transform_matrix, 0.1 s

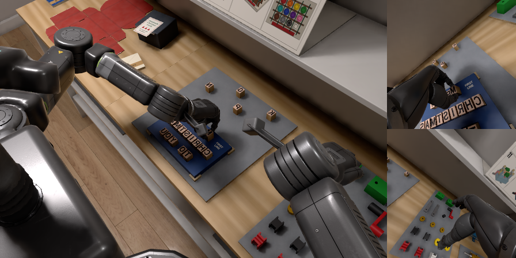R 434 -211 1032, 0 0 -100, 100 0 0, 96, tips 15 -12 123, 21 106 124, 4 106 125, -13 107 122, -28 104 102. L 452 141 830, -1 0 -100, -100 -4 1, 7, tips 15 -31 124, 16 -61 125, 6 -45 63, -10 -43 56, -22 -42 51. Base. Camera 115 -338 1612, 32 52 -79, 77 -63 -11
right matrix: 0.000 1.000 -0.002 0.434 1.000 0.000 -0.001 -0.211 -0.001 -0.002 -1.000 1.032; gripper: 0.096; thumb: 0.015 -0.012 0.123; index: 0.021 0.106 0.124; middle: 0.004 0.106 0.125; ring: -0.013 0.107 0.122; little: -0.028 0.104 0.102
left matrix: 0.041 -0.999 -0.011 0.452 -0.999 -0.041 0.001 0.141 -0.002 0.011 -1.000 0.830; gripper: 0.007; thumb: 0.015 -0.031 0.124; index: 0.016 -0.061 0.125; middle: 0.006 -0.045 0.063; ring: -0.010 -0.043 0.056; little: -0.022 -0.042 0.051
base: 0.000 0.000 0.000

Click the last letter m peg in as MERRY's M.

right matrix: 0.000 1.000 -0.003 0.433 1.000 0.000 0.000 -0.211 0.000 -0.003 -1.000 1.032
left matrix: 0.041 -0.999 -0.013 0.451 -0.999 -0.041 0.002 0.142 -0.003 0.013 -1.000 0.820; gripper: 0.000; thumb: 0.020 -0.068 0.106; index: 0.022 -0.026 0.107; ring: -0.011 -0.043 0.056; little: -0.022 -0.041 0.051
